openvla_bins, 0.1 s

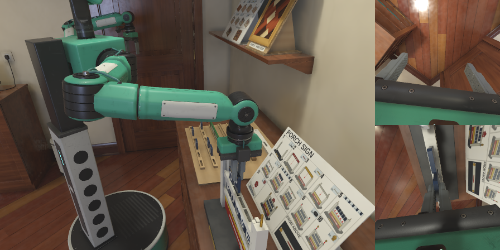R 143 145 708, 5 90 44, 99 -10 9, 7. L -362 -488 1638, 5 90 44, -67 -30 68, 110. Base. Camera 705, -5 -89 -44

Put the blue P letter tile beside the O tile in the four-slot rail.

128 129 129 128 128 128 0 128 128 128 128 128 128 255 128 128 128
